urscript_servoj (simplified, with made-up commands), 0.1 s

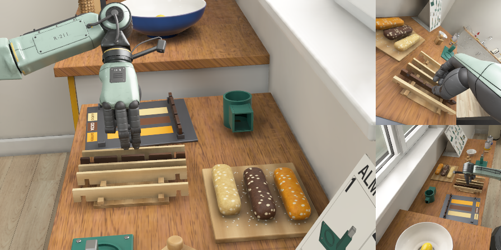R joints -2 10 94 -42 -109 92, 518 -120 876, -1 -6 -100, -20 -98 6, 11, tips 19 41 149, 30 71 150, 8 71 150, -14 48 80. Torso joints 735. Camera 384 -1215 1433, 21 88 -44, 97 -25 -4
servoj([-0.0401, 0.1692, 1.6351, -0.7291, -1.9031, 1.6054])
rq_move(230)
set_thumb([0.019, 0.041, 0.149])
set_index([0.030, 0.071, 0.150])
set_middle([0.008, 0.071, 0.150])
set_ring([-0.014, 0.048, 0.080])
set_torso([0.735])

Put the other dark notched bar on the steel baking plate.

servoj([-0.0394, 0.1674, 1.6141, -0.7230, -1.8862, 1.6206])
